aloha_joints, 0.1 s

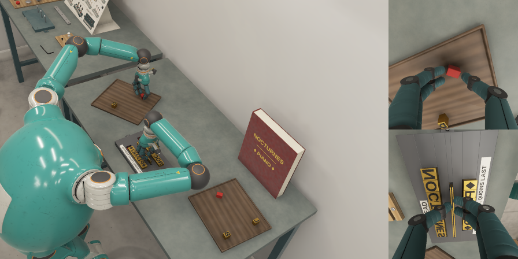R joints 104 50 -68 120 93 -86 -85, 385 -33 50, -2 11 -99, -100 3 2, 1, tips 0 -10 145, 12 7 146, -12 7 146. L joints 114 72 -98 79 -74 76 -58, 583 331 32, -1 0 -100, 6 -100 0, 30, tips 0 24 145, 12 -23 146, -12 -23 147. Torso joints 411. Base. Camera -229 -929 1336, 49 51 -71, 79 -59 12
[1.986, 1.250, -1.707, 1.379, -1.287, 1.334, -1.014, 0.24, 0.000, 0.024, 0.145, 0.012, -0.023, 0.146, -0.012, -0.023, 0.147, 1.815, 0.872, -1.190, 2.103, 1.618, -1.505, -1.478, 0.00, 0.000, -0.010, 0.145, 0.012, 0.007, 0.146, -0.012, 0.007, 0.146, 0.411, 0.000, 0.000, 0.000]

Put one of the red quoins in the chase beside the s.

[1.980, 1.249, -1.707, 1.380, -1.289, 1.327, -1.013, 0.25, 0.000, 0.025, 0.146, 0.012, -0.024, 0.147, -0.012, -0.023, 0.147, 1.805, 0.880, -1.193, 2.109, 1.610, -1.500, -1.483, 0.00, 0.000, 0.005, 0.137, 0.012, -0.005, 0.140, -0.012, -0.005, 0.140, 0.411, 0.000, 0.000, 0.000]
